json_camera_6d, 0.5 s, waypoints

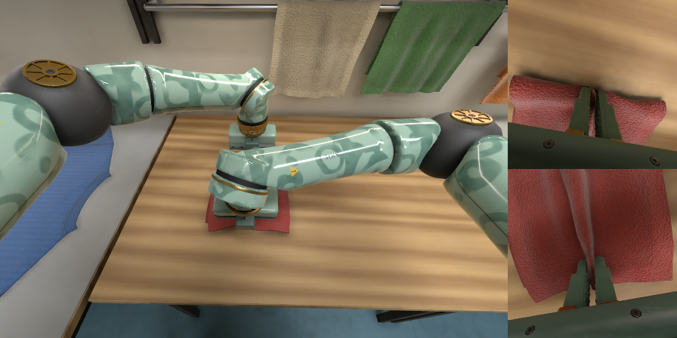R -13 106 450, 1 45 89, 100 1 -2, 8. L -4 -13 559, -1 67 74, 100 3 -2, 8. Base. Head 0 48. Camera 425, 0 -67 -74
{"right": {"position": [-0.013, 0.106, 0.450], "rotation": [0.019, -0.892, 0.451, 1.000, 0.012, -0.019], "gripper": 0.008}, "left": {"position": [-0.004, -0.013, 0.559], "rotation": [0.030, -0.738, 0.674, 1.000, 0.027, -0.015], "gripper": 0.008}, "base": [0.000, 0.000, 0.000], "head": [0.000, 0.838]}

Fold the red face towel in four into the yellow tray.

{"right": {"position": [-0.013, 0.097, 0.436], "rotation": [0.014, -0.890, 0.457, 1.000, 0.014, -0.005], "gripper": 0.006}, "left": {"position": [-0.005, -0.022, 0.545], "rotation": [0.037, -0.742, 0.669, 0.999, 0.026, -0.026], "gripper": 0.004}, "base": [0.000, 0.000, 0.000], "head": [0.000, 0.838]}
